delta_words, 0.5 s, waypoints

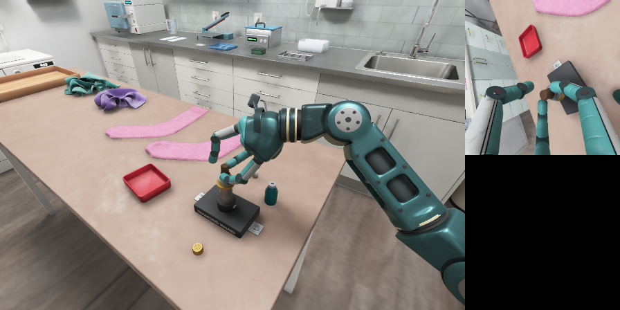R -23 307 375, -65 74 16, 72 67 -18, 32, tips 0 -26 152, 20 12 152, -20 12 152. Base. Camera 460, -1 60 80, 100 2 0

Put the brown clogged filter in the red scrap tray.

R right 0 close 25t500500500i476487487m524486485 B500500500
